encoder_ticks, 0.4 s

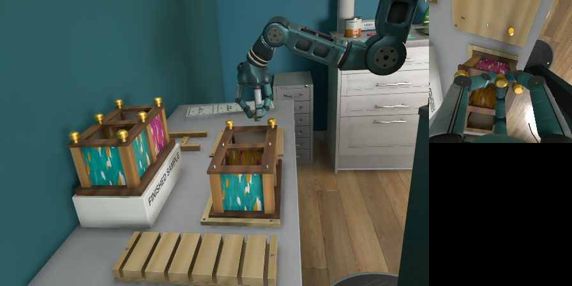R joints -53 3 111 -9 -74 -169, 319 289 170, 2 -1 -100, -75 -66 -1, 20, tips 0 -18 152, 16 9 152, -16 9 152. Torso joints 833. Base. Camera -560 735 525, 86 -30 -40, -37 -92 -11
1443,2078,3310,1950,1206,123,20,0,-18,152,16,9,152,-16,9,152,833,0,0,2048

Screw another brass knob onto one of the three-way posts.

1238,2044,3416,1945,1125,144,5,0,-11,148,5,3,147,-5,3,146,833,0,0,2048
